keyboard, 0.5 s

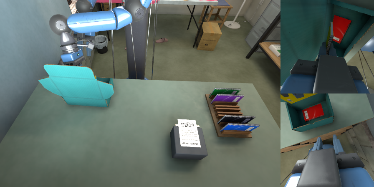R -300 475 635, -11 82 -56, -98 0 19, 38. L -264 470 441, 18 90 -41, 6 40 91, 12. Base. Camera 1455, 1 80 60, 100 -1 0

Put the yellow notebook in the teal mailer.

L> f43 s7 k3 x4
